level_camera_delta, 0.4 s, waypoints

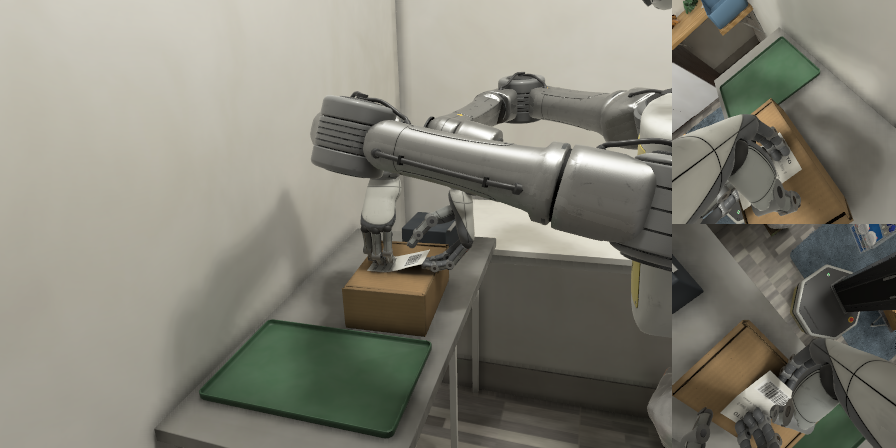R 129 448 1030, -83 55 7, 52 82 -23, 27, tips 15 29 134, 25 73 136, 6 71 135, -11 73 132. L 58 450 1084, 17 89 41, 32 -45 84, 53, tips 13 -16 134, 25 -84 135, 7 -85 135, -11 -86 131. Base. Camera 565, -3 34 94, 100 9 0

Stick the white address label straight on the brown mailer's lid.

R525485500500500500503t500500500i500500500m500503501r500500500 L498503500501499499506t500501500i502487501m500499500r500500500 B500500500
